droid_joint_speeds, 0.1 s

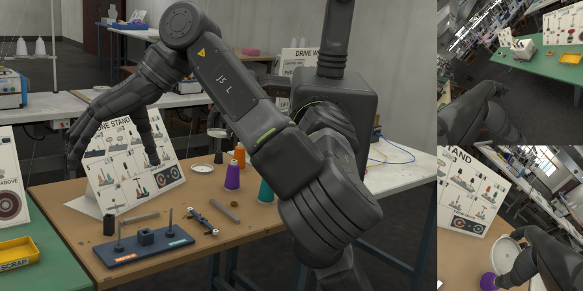R joints 116 113 -118 131 -133 77 -115, 293 -508 223, 1 0 -100, 74 -68 0, 84, tips 15 -3 124, 24 95 125, 6 96 125, -10 43 56, -22 42 51. L joints 115 91 -74 121 84 -99 43, 330 431 453, 0 -1 -100, -96 -29 0, 96, tips 15 12 123, 21 -106 124, 4 -106 125, -13 -107 122, -28 -104 102. Torso joints 378. Base. Camera 93 1070 711, 12 -94 -32, -99 -15 7

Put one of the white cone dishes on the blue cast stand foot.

[-0.08, -0.74, -0.10, 0.16, 0.05, 0.08, 0.65, 0.28, 0.000, 0.000, 0.000, 0.000, 0.000, 0.000, 0.000, 0.000, 0.000, 0.000, 0.000, 0.000, 0.000, 0.000, 0.000, 0.00, 0.00, 0.00, 0.00, 0.00, 0.00, 0.00, 0.00, 0.000, 0.000, 0.000, 0.000, 0.000, 0.000, 0.000, 0.000, 0.000, 0.000, 0.000, 0.000, 0.000, 0.000, 0.000, 0.000, 0.000, 0.000, 0.00]
